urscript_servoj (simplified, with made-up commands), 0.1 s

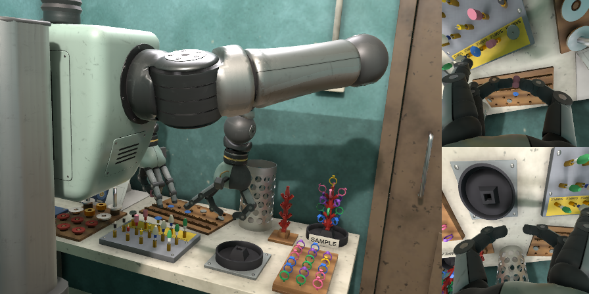R joints 106 47 -118 129 -66 -1 76, 407 -191 94, 2 8 -100, -5 100 8, 24, tips 0 -22 129, 23 103 129, 0 20 131, -23 102 130. L joints 107 23 -120 113 -57 5 60, 461 61 91, 2 -11 -99, 48 87 -8, 7, tips 0 14 128, 23 -78 145, 0 -10 130, -23 -78 145. Torso joints 726. Base. Camera -531 -540 500, 91 36 -22, 38 -92 5
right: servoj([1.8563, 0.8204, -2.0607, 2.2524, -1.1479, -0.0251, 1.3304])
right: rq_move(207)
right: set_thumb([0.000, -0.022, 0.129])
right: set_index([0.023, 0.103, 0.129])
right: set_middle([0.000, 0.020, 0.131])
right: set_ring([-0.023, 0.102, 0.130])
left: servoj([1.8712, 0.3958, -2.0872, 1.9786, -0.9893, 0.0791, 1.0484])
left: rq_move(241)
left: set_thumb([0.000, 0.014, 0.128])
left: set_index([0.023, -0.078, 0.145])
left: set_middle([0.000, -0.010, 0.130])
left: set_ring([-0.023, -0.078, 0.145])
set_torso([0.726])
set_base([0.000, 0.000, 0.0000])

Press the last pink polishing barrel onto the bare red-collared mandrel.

right: servoj([1.8094, 0.6992, -2.0239, 2.0537, -1.1572, 0.0122, 1.5236])
right: set_ring([-0.023, 0.103, 0.129])
left: servoj([1.9044, 0.4178, -2.0802, 2.1714, -0.9898, 0.0312, 1.0998])
left: rq_move(255)
left: set_thumb([0.000, 0.010, 0.126])
left: set_middle([0.000, -0.003, 0.126])
set_base([0.000, 0.000, -0.0002])
